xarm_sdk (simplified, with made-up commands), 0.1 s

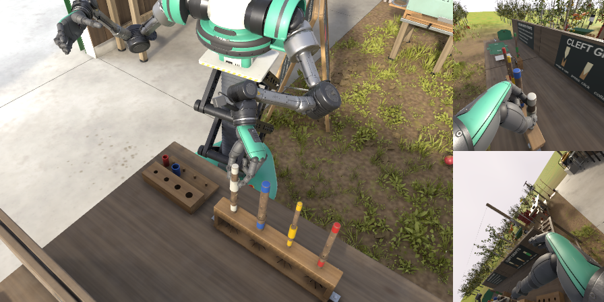R 490 -270 424, 35 94 4, 93 -34 -10, 96, tips 15 -12 123, 21 106 124, 4 106 125, -13 107 122, -28 104 102. L 626 318 242, 54 -17 -83, -30 -95 1, 10, tips 16 -30 124, 15 -65 125, 6 -44 68, -10 -41 60, -22 -40 55. Base. Camera 1144 567 953, -61 -32 -73, -47 88 0
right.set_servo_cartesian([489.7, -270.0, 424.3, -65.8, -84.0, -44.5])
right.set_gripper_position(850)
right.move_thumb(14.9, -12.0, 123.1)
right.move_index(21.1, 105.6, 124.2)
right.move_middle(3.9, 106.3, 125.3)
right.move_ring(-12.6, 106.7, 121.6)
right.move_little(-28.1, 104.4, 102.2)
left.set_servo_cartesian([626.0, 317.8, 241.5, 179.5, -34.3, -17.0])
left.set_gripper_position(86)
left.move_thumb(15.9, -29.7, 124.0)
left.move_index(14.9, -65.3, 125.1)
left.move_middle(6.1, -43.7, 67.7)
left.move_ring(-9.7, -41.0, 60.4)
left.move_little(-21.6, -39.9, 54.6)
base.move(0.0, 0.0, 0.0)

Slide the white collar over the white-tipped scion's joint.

right.set_servo_cartesian([489.5, -270.0, 424.2, -65.6, -84.0, -44.6])
left.set_servo_cartesian([625.1, 317.2, 214.0, 179.5, -34.3, -17.0])
left.set_gripper_position(55)
left.move_thumb(16.0, -32.3, 123.6)
left.move_index(15.0, -61.1, 124.2)
left.move_middle(6.7, -43.8, 68.9)
left.move_ring(-9.8, -40.9, 60.9)
left.move_little(-21.4, -39.9, 54.8)
